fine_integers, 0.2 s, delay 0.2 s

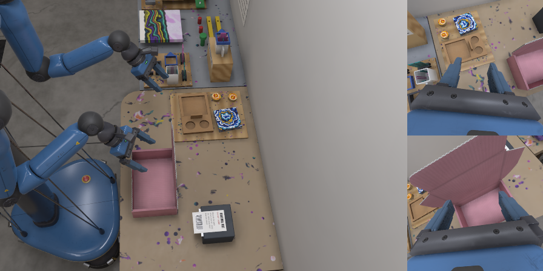R 422 -174 244, 67 -21 -71, -38 -92 -8, 94. L 513 133 233, 59 -29 -75, -51 -86 -7, 56. Base. Camera 423 -766 1372, 16 49 -86, 98 -19 7
42171,-17436,24357,27763,-5934,11673,9400,51266,13268,23286,27167,-7804,10479,5600,0,0,0

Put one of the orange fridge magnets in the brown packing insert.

41769,-17456,23513,27707,-4487,11272,9400,51208,13308,23441,27144,-6350,10498,5600,0,0,0
